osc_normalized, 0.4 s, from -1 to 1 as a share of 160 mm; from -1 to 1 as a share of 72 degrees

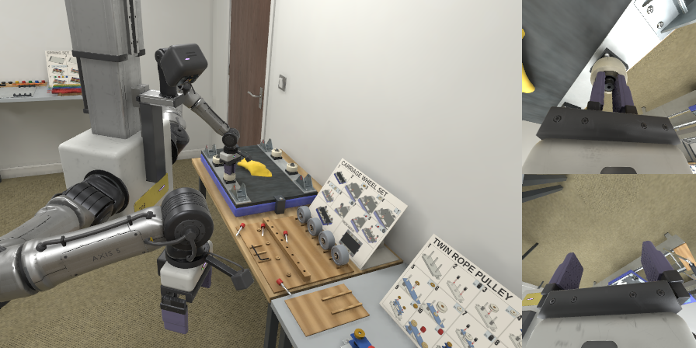R 406 -448 437, 0 0 -100, 0 -100 0, 94. L 143 630 124, -1 0 -100, -43 -90 0, 16. Base. Camera 602 -872 932, -18 87 -46, 97 23 7

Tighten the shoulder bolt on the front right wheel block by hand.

[0.000, 0.000, 0.000, 0.000, 0.000, 0.000, -1.00, 0.000, 0.000, 0.000, -0.003, -0.001, -0.072, 1.00, 0.000, 0.000, 0.000]
